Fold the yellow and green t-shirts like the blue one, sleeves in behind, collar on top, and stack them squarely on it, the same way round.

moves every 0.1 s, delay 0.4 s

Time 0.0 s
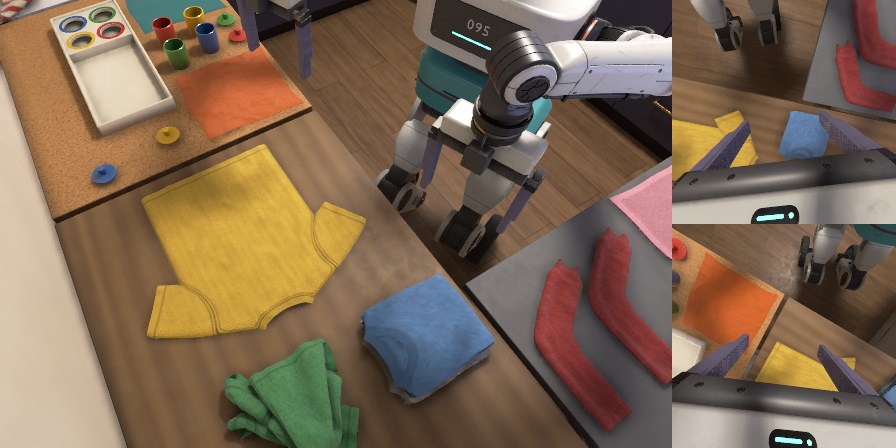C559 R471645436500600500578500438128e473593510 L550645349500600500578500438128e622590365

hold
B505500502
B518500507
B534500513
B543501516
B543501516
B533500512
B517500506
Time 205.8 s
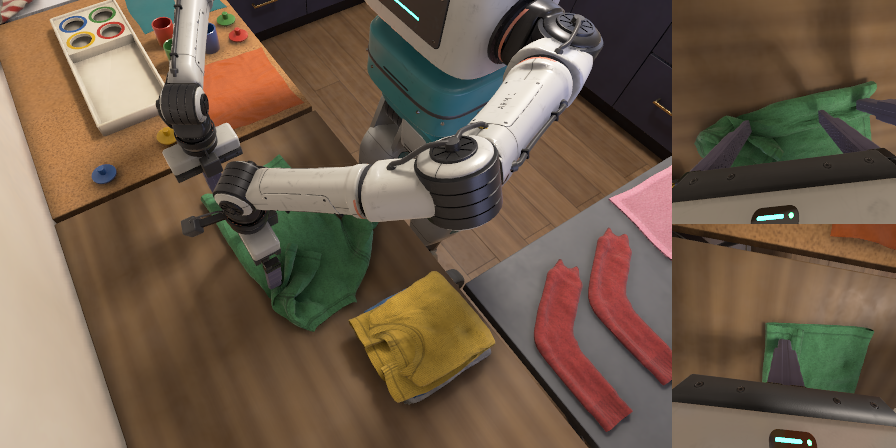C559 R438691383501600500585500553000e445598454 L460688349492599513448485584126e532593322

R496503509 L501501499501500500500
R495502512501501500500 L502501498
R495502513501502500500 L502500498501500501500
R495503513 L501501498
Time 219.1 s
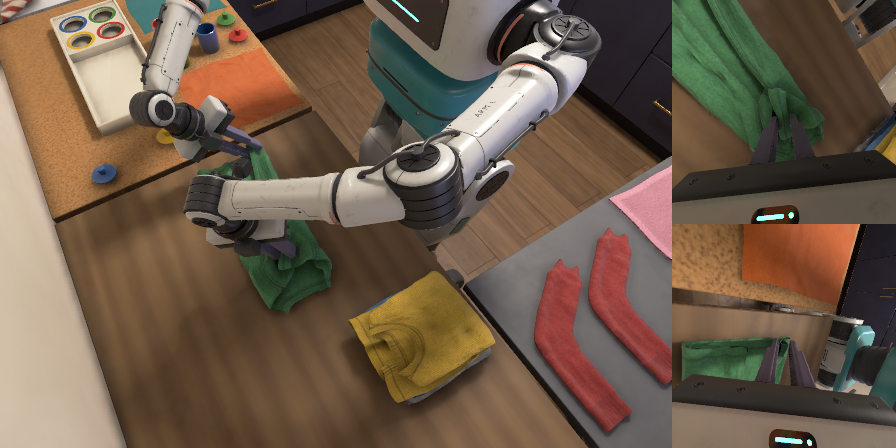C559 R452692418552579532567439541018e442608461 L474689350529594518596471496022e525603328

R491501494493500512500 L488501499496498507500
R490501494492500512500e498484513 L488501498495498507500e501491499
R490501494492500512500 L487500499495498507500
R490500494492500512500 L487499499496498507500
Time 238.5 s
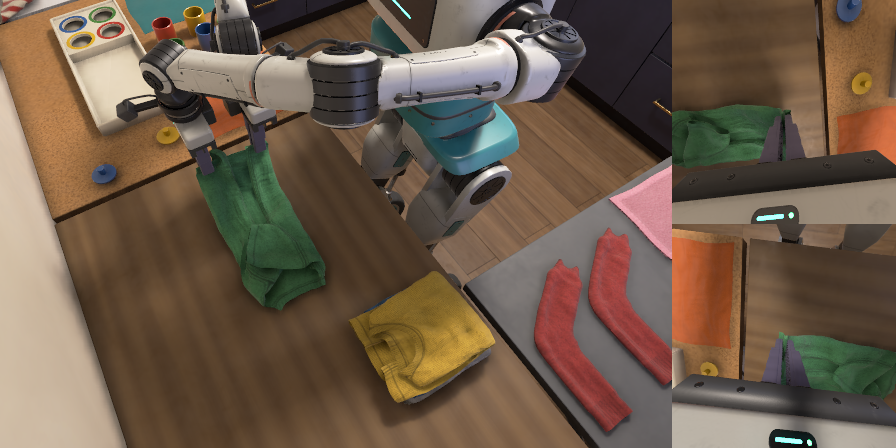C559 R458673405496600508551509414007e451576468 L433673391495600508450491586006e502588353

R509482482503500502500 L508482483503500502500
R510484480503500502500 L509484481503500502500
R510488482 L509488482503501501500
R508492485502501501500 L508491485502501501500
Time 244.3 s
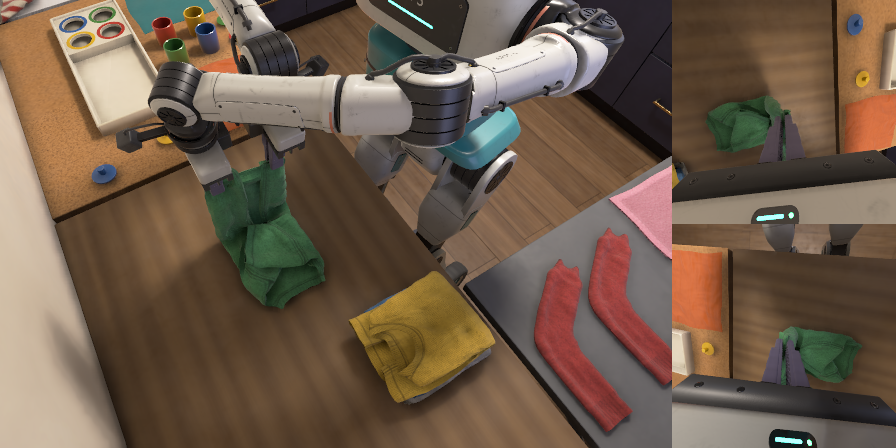C559 R470658381488598517550521416007e446583437 L446658366491598519451479585006e526586344

R509509482500499501500 L510510481501499500500
R509511483 L510511481501499500500
R508513484501499501500 L509513483
R508515484 L508514484501499501500
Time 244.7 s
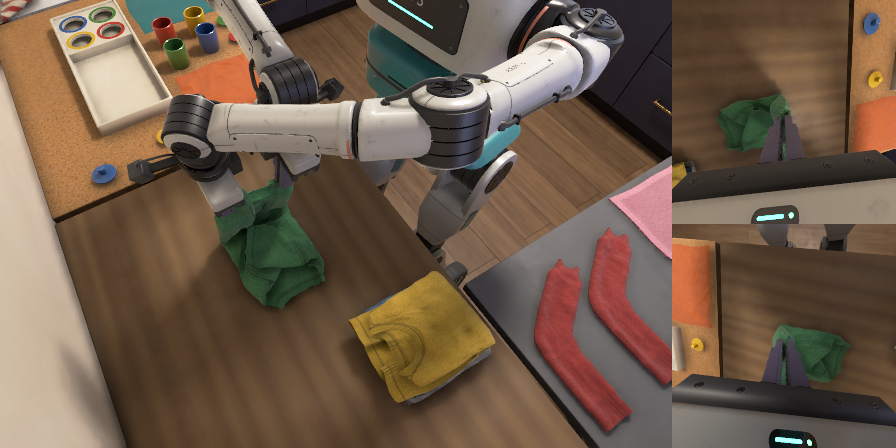C559 R475661373486597517551522417007e452586428 L450661357491598520449478583006e531588338

R508516485 L508516484
R507517486500499500500 L508517485
R507518488 L507518488
R507519489 L506519488500499500500
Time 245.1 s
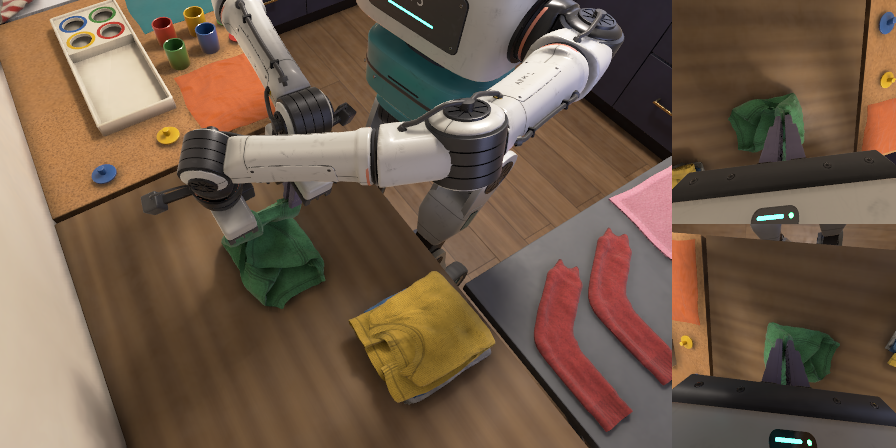C559 R479666365484597518551524418007e459590420 L454666349491597522448477582006e535591333

R506520489 L505520489
R505521490 L505520490
R504519492 L504519492
R503516494 L503516494
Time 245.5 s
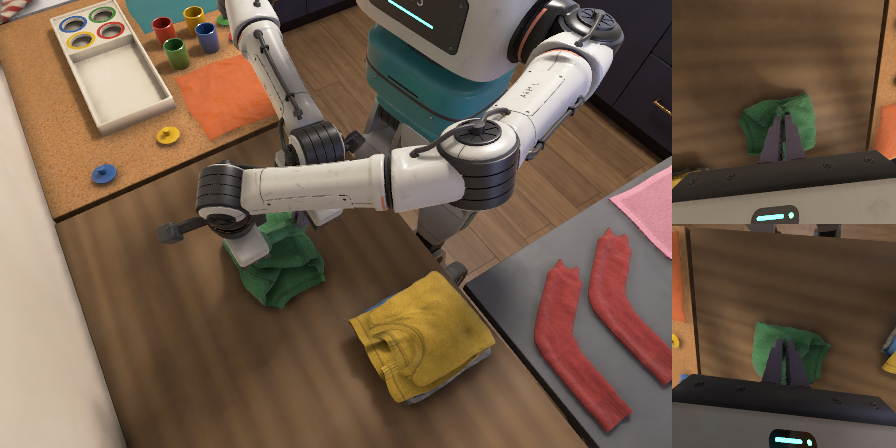C559 R482674359484597519552525418007e466596415 L458674343490597522448476582006e539595329

R502512496 L502512496
R502508498 L501508498
R501504499 L501504499
hold
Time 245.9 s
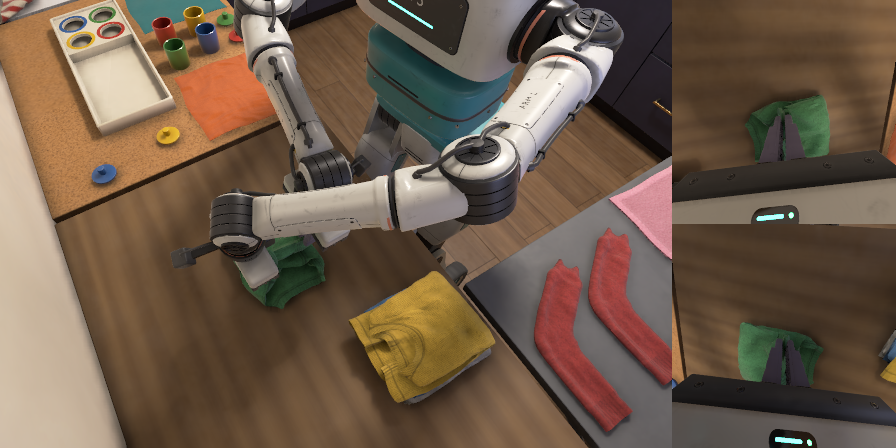C559 R484682355484597519552525418007e471602411 L460682339490597522447476581006e540599327

R500500500 L500500500
hold
hold
R500501500499500499500 L499502501499500500500
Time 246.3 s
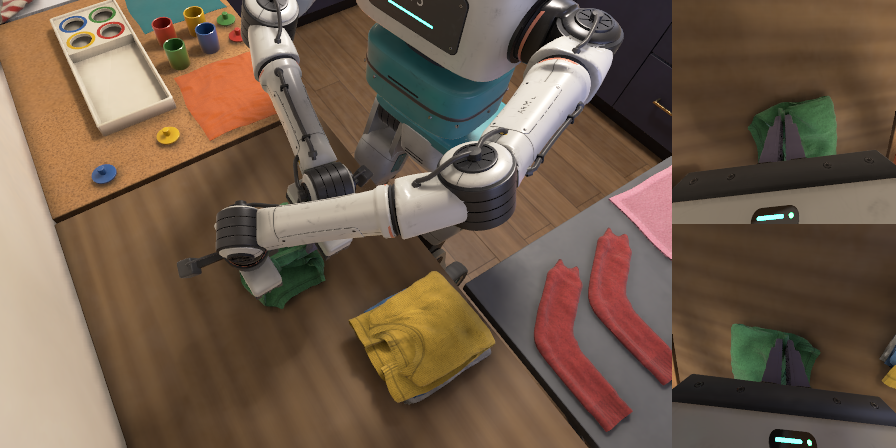C559 R485686353484597519552525418007e473605410 L461686338490597522447476581006e540602327

R500503500498499499500 L499503501498500499500
R500504501498500499500 L500504501
R500504501498500499515 L500504500498500499516
R500503500498500499500 L500503500498500499500
R500501501498500498527 L499501500498500499528
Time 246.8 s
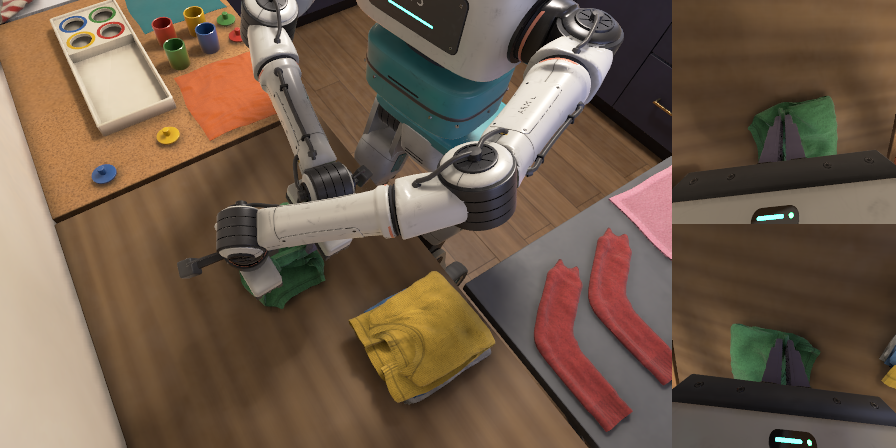C559 R485687353484597518552524418007e472605411 L461687338490597522447476581006e540602327

R499500501498500498500 L499500500497500498500
R498500501497500498519 L499500502496500497516
R498500502495500497500 L498500503495500497500
R497501504493500495500 L498501504494500496500
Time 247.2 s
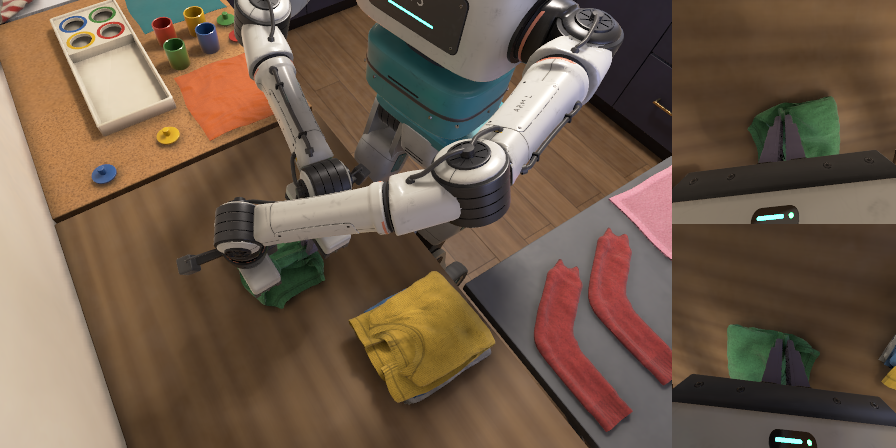C559 R485688354486598515553520418007e469605412 L461688338492598519447480582006e539602328

R497502505492500495500 L498502504493500495500
R498503504492500495500 L497503504492500495500
R501503499494500495500 L500502499493500496500
R504502494495500496500 L504502494494500496500
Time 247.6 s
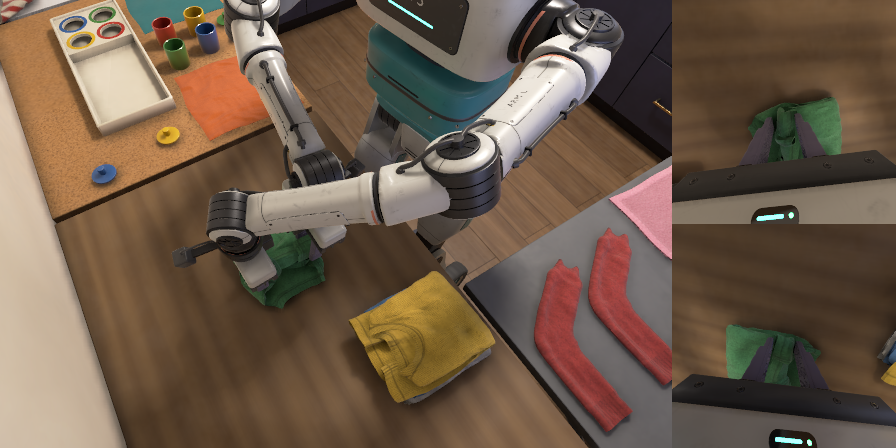C559 R485688354489599510554514417040e464604415 L460688339495599513446486583040e535601331

R508501488494500496500 L507502487494500496500
R510501484494500496500 L510502484494500496500
R510502483495500497500 L511501483495500497500
R511501483497499498500 L511500483496500498500
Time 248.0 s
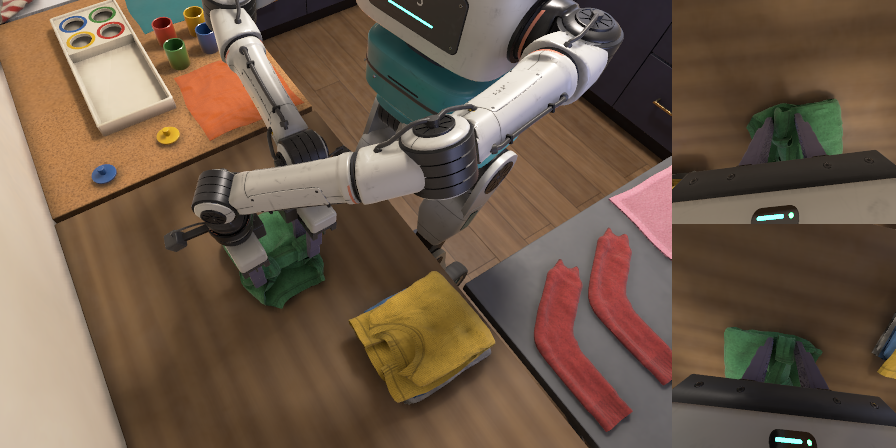C559 R484689355497600498554500416040e455605423 L460689340503600502445499584040e530600337

R511500483498499499500e511500491 L510500483
R510500484498500499500 L510500484499501499500
R509499484 L510499484
R509498485500500500508 L509498485500500500508
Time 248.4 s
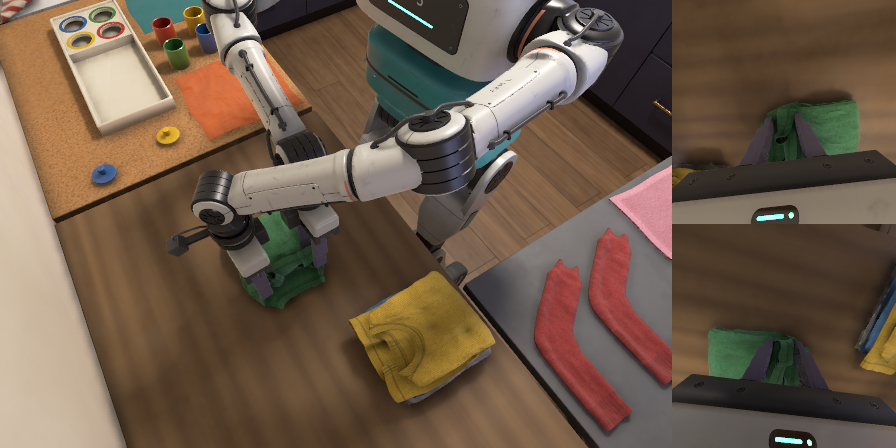C559 R488690349502599490554491416040e455607423 L463690333508599494446509583040e529599337

R507493490501500501500 L506493489501499501500e508493493
R504487494502500502513 L503487494502500501513e507490495
R501485497503500502500 L502485498503500502500e507490494
R500487499503500502505 L500486500503500502505
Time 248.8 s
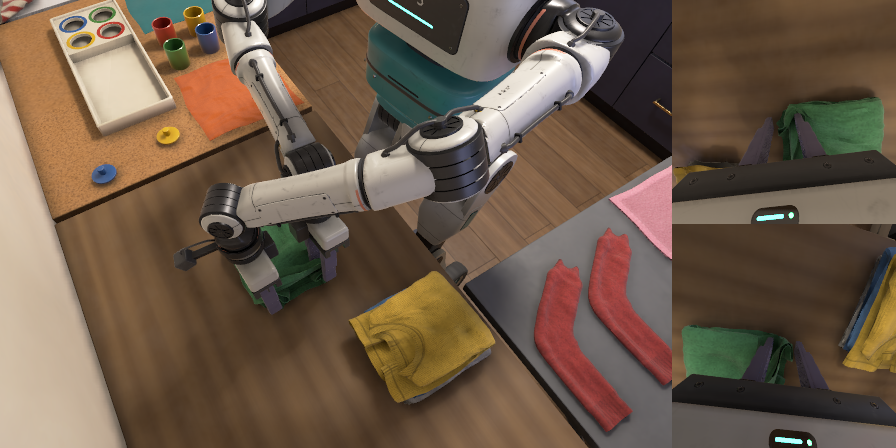C559 R492690342504599488554488417040e461608418 L468690326509599492446512584040e532598334

R500490500 L500490500503500501500
R500493501502500501500 L500493500502500501500
R499496501
hold
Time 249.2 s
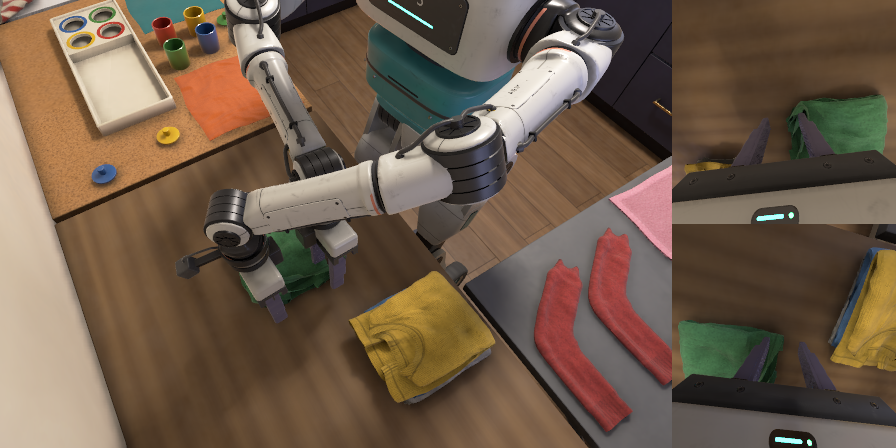C559 R494685339502600491555492417053e466606414 L470685323507600494446509584053e536594331

hold
hold
hold
hold
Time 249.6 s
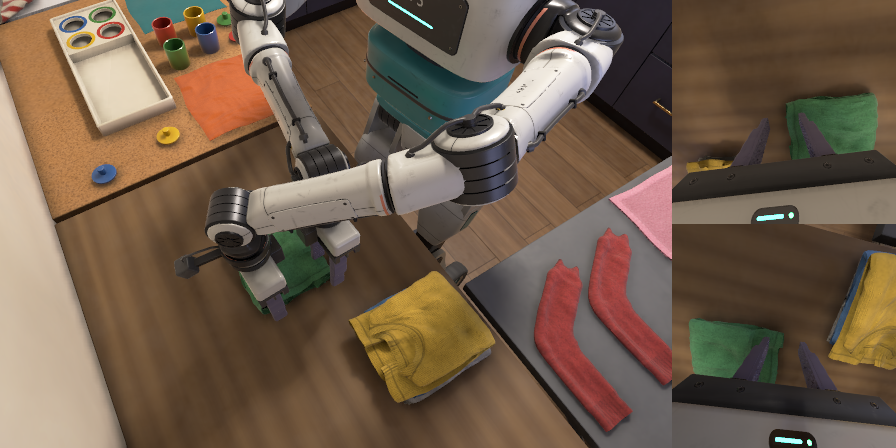C559 R494682339500600494555495417055e468604413 L470682323506600497446505584055e538593330

hold
R498500503501500501500 L497500504501500500500
R495501507502501501500 L494500508502500501500
R491501512503501501500 L491501513503501502500
R488502516504501502500 L488502517503501503500
R487504517504501502500e491495505 L487504518503500504500
R488508516504500501500 L488507516503500504500
